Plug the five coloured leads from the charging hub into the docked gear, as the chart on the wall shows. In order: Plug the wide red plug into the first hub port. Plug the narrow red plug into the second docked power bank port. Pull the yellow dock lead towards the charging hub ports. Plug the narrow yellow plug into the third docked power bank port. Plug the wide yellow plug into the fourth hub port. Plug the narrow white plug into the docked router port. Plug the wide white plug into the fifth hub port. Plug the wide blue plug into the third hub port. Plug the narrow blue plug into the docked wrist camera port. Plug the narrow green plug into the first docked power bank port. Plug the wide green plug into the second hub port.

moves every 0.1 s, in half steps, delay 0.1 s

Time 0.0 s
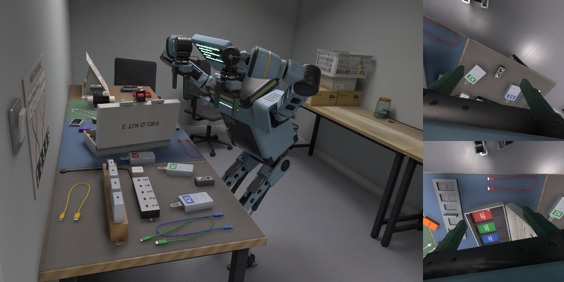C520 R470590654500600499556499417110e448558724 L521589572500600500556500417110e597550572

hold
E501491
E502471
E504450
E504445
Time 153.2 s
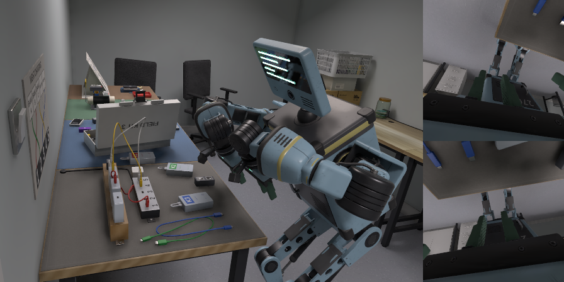C520 R538627503545587522458500591030e510587569 L555620468545586522457500590030e591581411

L499500502 B502512500
B502508500
hold
hold
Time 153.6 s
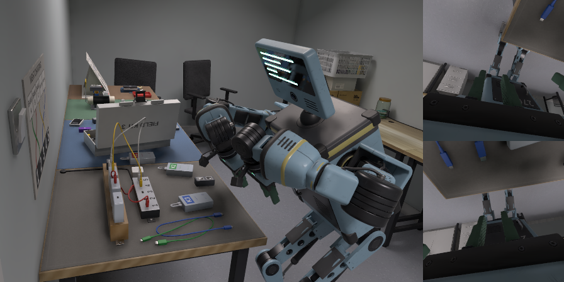C520 R538627498545587522458500591030e511587563 L556620463545586522457500590030e592581405

hold
hold
hold
hold
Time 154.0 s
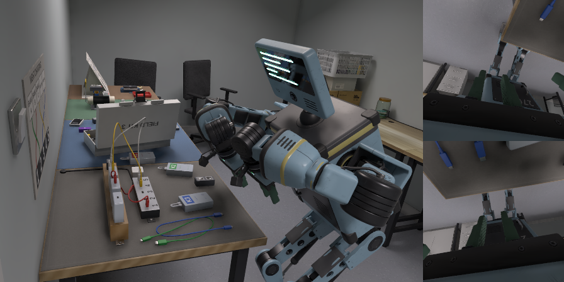C520 R538627499545587521458500591030e511587563 L556620463545586522457500590030e592581405

hold
hold
R471520486498500499500 L470526489501498504500
R440542472496500499500 L438550478501498509500
R424556469 L425564471
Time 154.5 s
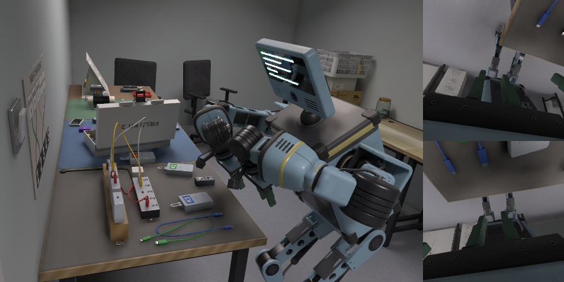C520 R534630497545587520458501591030e511588562 L552624461543587522456499590030e591582405

R427558474500498500500 L427568472500498500500
R450562484502498501500 L450562480499500496500
R475560493 L474550489498500495500
R490540499501500503500 L491530495
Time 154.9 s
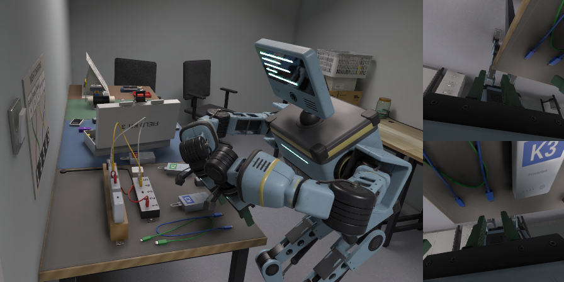C520 R521643492546586521457501590030e513596555 L539637456544587522456499590030e583590408

L498510499500500500500
hold
hold
R503528499
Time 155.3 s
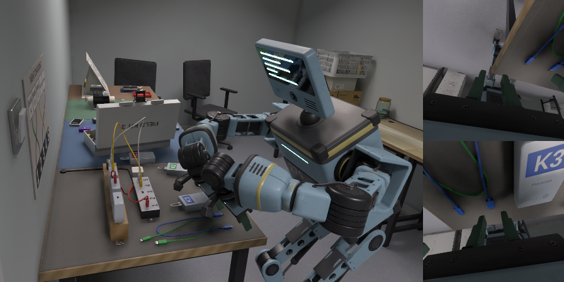C520 R520646491545587521457500590030e514598555 L538640456545587522456500590030e582591409

R507552498500502500500
R507548498
R502530501
R500516500
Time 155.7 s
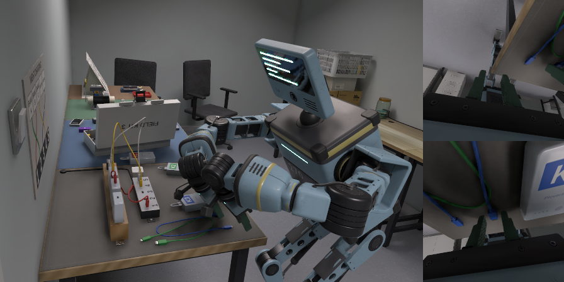C520 R521655491545587521458500591030e513602555 L538640456545587522456500590030e582591409

hold
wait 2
R500506500
R500506500501500503470
hold
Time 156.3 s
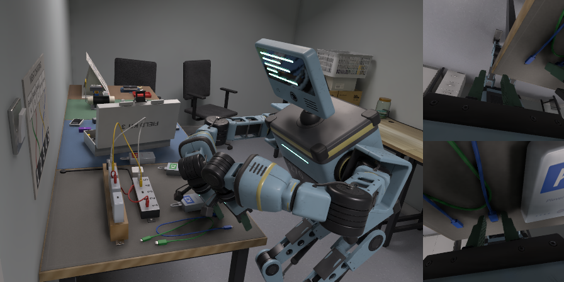C520 R521655491546587521458501591030e513603555 L538640456545587522456500590030e582591409

hold
hold
R498500506498502499500 L496502505
R499474508489504500500 L486510527e482496515
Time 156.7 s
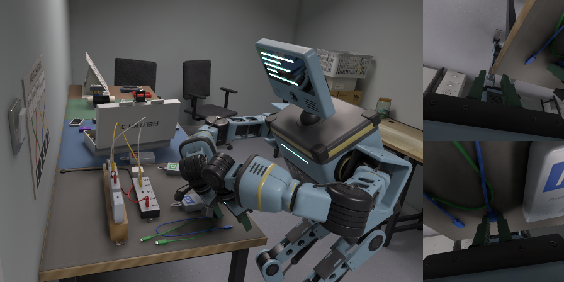C520 R522655491545587521458500591015e513603554 L538640456545587522456500590030e582591409

R500446513480504502500 L473518552
R488444534475500493500 L469518563
R476460551474498484500 L470520561
R471474553481498483500 L472520556
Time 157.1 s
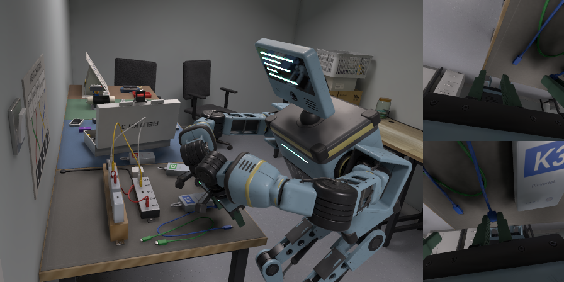C520 R521647495546588509459512590015e508599566 L533643465545587522456500590030e575592414

R475482546489496488500 L476518549
R486490527 L488510528
hold
hold
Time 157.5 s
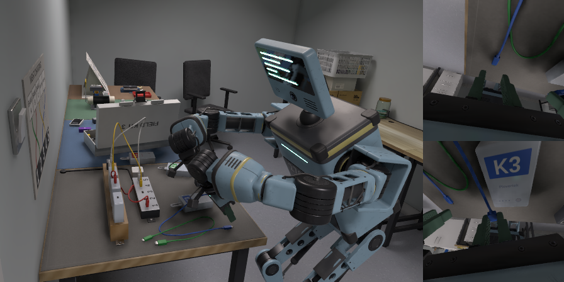C520 R515642504554584501459525588015e505601578 L528646475545587522456500590030e568594421

L500500500
L498504499
L499528497500508500500
L499550496500516500500
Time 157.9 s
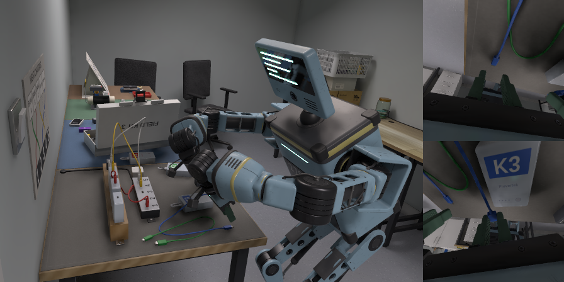C520 R515642504554584501459525588015e505601578 L528647475545587522456500590030e568594421

L499548497
L498532499
L500516500500500500500
hold
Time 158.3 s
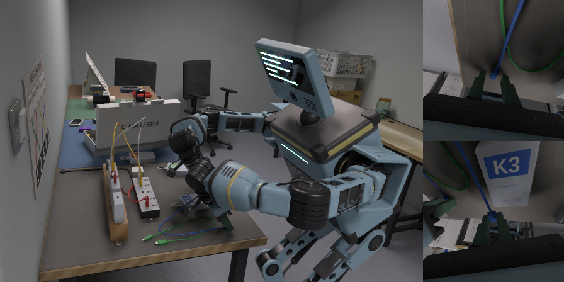C520 R515642504554584501459525588015e505601578 L528656474546587519462500593030e567599422

hold
L501502498500500500470
hold
hold
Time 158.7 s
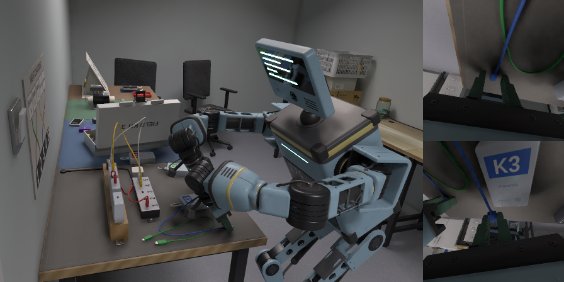C520 R515642504554584501459525588015e505601578 L528656474546587519462500593022e567599422

hold
R498498499 L499498502499500502500
R489492494499500510500 L493478495497496509500
R479484486495498520500 L486456486493492519500e521460482
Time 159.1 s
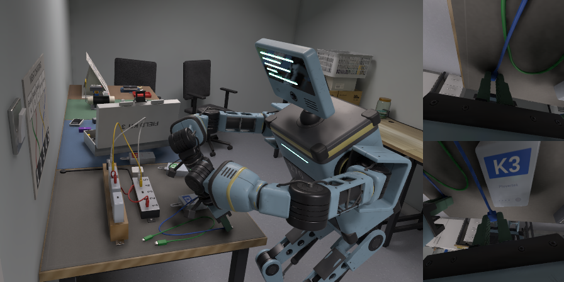C520 R515642504554584501459525588015e505601578 L528656474546587518462500593011e567599422

R468484478493496525500 L480454474493488525500e527456478
R458490470493496527500 L473464467492488529500
R451496466494496530500 L467472463492488529500
R446500466494496530500 L463476459491486526500
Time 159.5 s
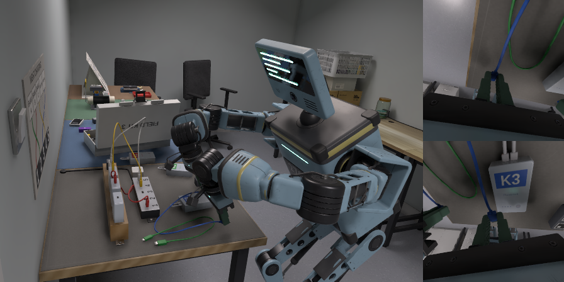C520 R509639499539592498453521586015e506596575 L524647469529594516455498590011e572591418

R442498465494496530500 L462478457493486527500
R439498461494496528500 L462478457493488527500
R441498462495498526500 L462474457493488525500
R448498467496498522500 L465474462495490521500
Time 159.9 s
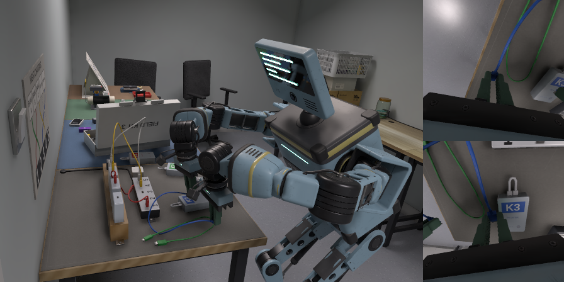C520 R496639491518598495447514583015e509592567 L516642460507599512448494585011e578587413

R469498480497498514500 L478484477497494514500
hold
R498500499 L500500500
hold
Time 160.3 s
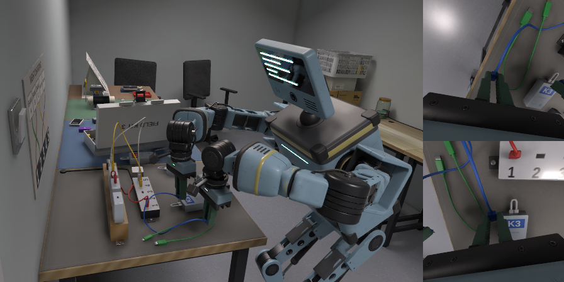C520 R489639486508599493445510583015e511591563 L511639454496599510444490582011e580586412

R497498497499500502500 L497496497499500502500
R474482482493502513500 L474482482493500513500
R449464465486502522500 L448466467486498522500
R430458452482502526500 L431460454482496526500
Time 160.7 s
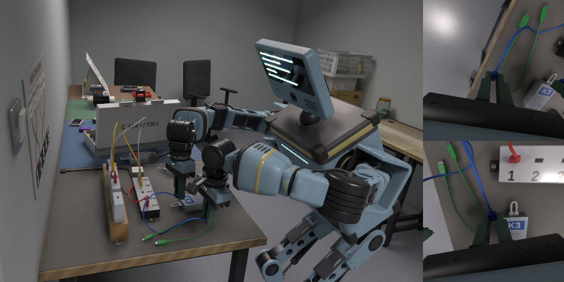C520 R487637485504600491445510583015e511590562 L508637452492599507445490583011e580585412

R423462449483504524500 L423462449483496524500e485482518
R430466452486502521500 L429468454486498521500e485484518
R444472461490502518500 L445474463490498516500e488488515
R468484478 L469484479
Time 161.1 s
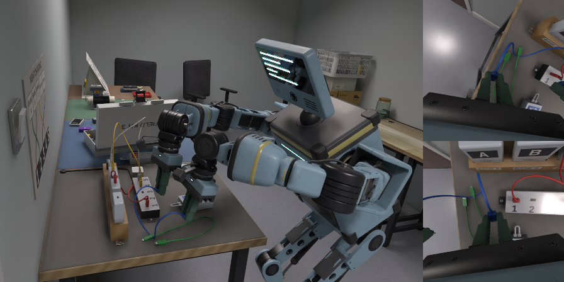C520 R471629474487597480444510583015e517587551 L493629442476597495445490583011e577581415

L489494494499500504500
R498500499
L500502500
hold
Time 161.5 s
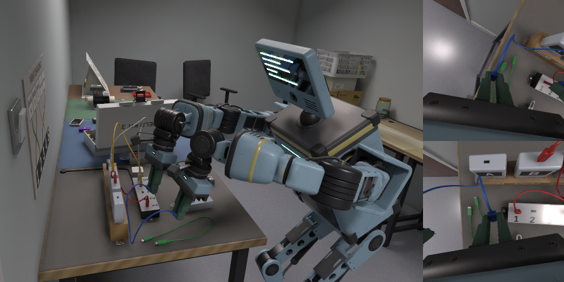C520 R467627472483596477445510583015e521587546 L489627440472596493445490583011e577581416

hold
R509464512 L515464499
R517430525 L530426500
R519412541497500503500 L537406505497500503500
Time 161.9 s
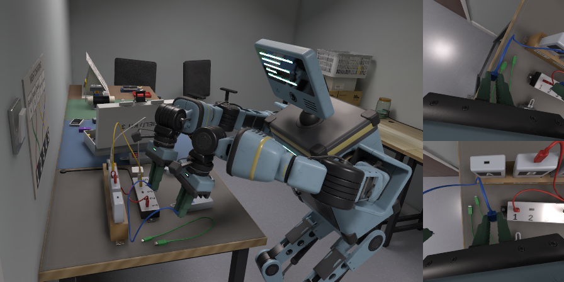C520 R468622473483596477445510583015e520586547 L491622439472596493445489583011e578580416

R519416554496500505500 L535410510494500506500
R515426567495500509500e471452604 L526418522490500509500
R511438576492498512500e473456618 L518428532489500513500
R507450587490498518500 L510438544485500518500
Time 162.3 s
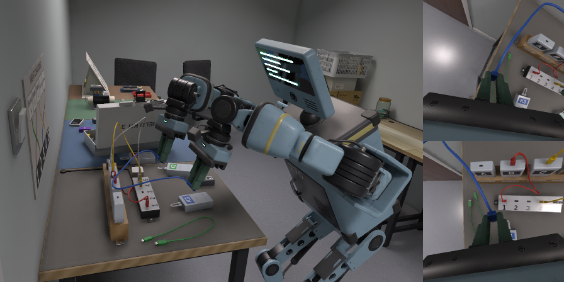C520 R472605486477594474444509582015e514575565 L498603443466593488445491583011e583571416

R503460592486500521500 L503450552482500521500e494480517
R497470597486502522500 L493464561481500523500e483486524
R491476597485502524500 L487472567481500525500e475490529
R489480592486502529500 L483478572480500527500e466492537
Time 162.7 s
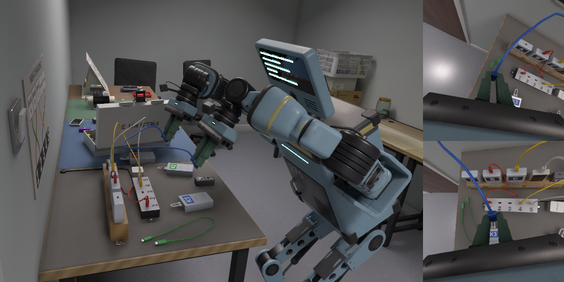C520 R472596506461585465443508582015e510570595 L497593455451584476447493584011e582565419

R488478589485502531500 L480484576478498526500e462488546
R486478582485504531500 L480486576479498524500e466480554
R485476579485506531500 L480486576481500525500e468476559
R485468579487506531500 L481480576481500525500
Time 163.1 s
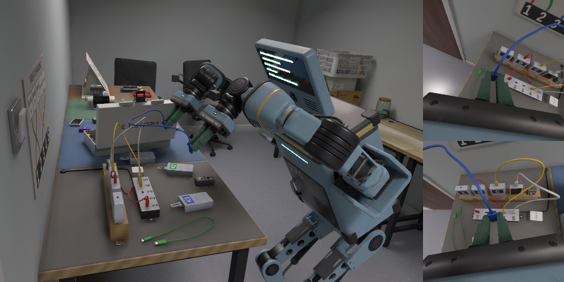C520 R469591525442569457444505582015e513573620 L493589471437568463447497585011e575562429

R486462580487504531500 L486474576481498523500
R489462573489504524500 L489470566483498517500
R494464559495504515500 L495470551487500512500
R497478533497502508500 L498482525
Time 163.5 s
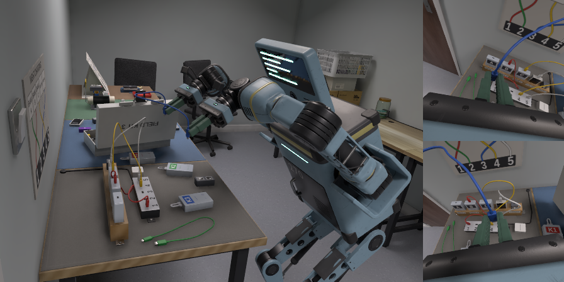C520 R466583542428552453446501584015e520578638 L490583487428552454446500584011e569557444

L501494504499500504500
hold
R501500498
hold
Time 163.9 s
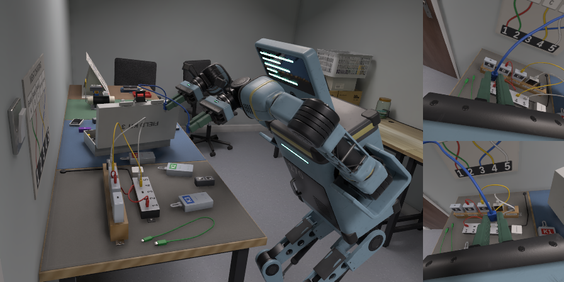C520 R466582544427550453446501584015e522579641 L490581488427550453447500585011e568555447

hold
R500500500 L500500500
hold
hold
